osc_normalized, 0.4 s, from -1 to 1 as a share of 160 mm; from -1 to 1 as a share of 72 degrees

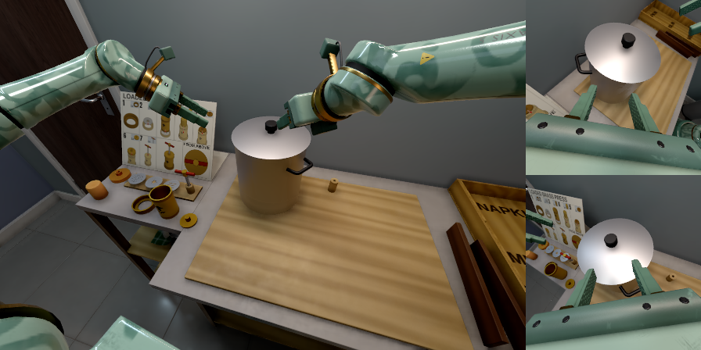R 551 120 1183, 54 53 -65, 70 -71 0, 60. L 550 370 1147, 42 -63 -65, -83 -56 1, 54. Base. Camera 133 31 1410, 68 27 -68, 37 -93 0

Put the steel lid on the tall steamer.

done
